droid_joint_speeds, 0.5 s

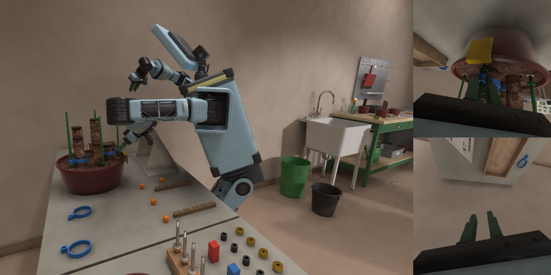R joints 140 55 -93 104 70 -99 -102, 559 -370 1206, 52 -37 -77, 58 81 0, 24. L joints 113 22 -109 121 -144 86 109, 498 62 929, 71 2 -71, -2 100 1, 17. Torso joints 442. Base. Camera 56 1169 1301, 0 -97 -25, -100 -1 4

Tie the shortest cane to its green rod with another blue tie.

[0.00, 0.00, 0.00, 0.00, 0.00, 0.00, 0.00, 0.78, -0.02, -0.01, 0.00, -0.02, 0.00, -0.01, -0.01, 0.69, 0.000, 0.000, 0.000, 0.000]
